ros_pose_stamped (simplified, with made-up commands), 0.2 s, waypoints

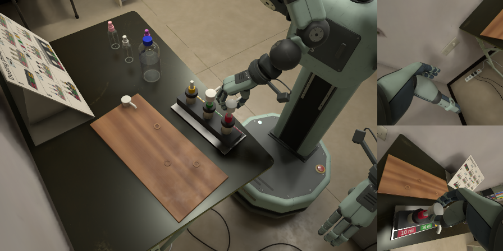R 402 -76 171, 1 -3 -100, 73 -68 3, 22, tips 12 22 104, 20 56 106, 6 57 105, -8 35 48. L 486 282 216, 0 0 -100, -100 0 0, 81, tips 13 10 103, 18 -89 104, 3 -89 105, -11 -90 102. Base. Camera 845 209 827, -39 -40 -83, -73 69 1
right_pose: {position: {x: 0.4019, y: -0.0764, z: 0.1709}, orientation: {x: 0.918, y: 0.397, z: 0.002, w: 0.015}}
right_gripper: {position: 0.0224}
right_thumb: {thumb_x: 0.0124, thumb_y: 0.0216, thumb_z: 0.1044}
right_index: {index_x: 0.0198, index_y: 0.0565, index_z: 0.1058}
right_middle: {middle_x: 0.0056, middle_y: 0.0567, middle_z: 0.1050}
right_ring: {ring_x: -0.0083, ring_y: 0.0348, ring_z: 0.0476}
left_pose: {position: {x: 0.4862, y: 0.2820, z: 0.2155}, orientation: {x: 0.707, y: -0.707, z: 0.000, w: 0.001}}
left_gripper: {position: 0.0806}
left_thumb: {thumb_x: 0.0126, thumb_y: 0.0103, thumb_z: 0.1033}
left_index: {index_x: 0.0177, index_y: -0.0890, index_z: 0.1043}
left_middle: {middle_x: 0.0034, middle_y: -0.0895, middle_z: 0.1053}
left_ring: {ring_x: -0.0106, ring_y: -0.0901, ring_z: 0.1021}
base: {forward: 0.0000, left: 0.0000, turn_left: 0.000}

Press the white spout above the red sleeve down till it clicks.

right_pose: {position: {x: 0.4018, y: -0.0764, z: 0.1594}, orientation: {x: 0.918, y: 0.397, z: 0.001, w: 0.015}}
right_gripper: {position: 0.0079}
right_thumb: {thumb_x: 0.0132, thumb_y: 0.0303, thumb_z: 0.1030}
right_index: {index_x: 0.0193, index_y: 0.0517, index_z: 0.1046}
right_middle: {middle_x: 0.0055, middle_y: 0.0540, middle_z: 0.1044}
right_ring: {ring_x: -0.0083, ring_y: 0.0358, ring_z: 0.0467}
left_pose: {position: {x: 0.4864, y: 0.2821, z: 0.2153}, orientation: {x: 0.707, y: -0.707, z: 0.000, w: 0.000}}
base: {forward: -0.0001, left: 0.0002, turn_left: 0.000}
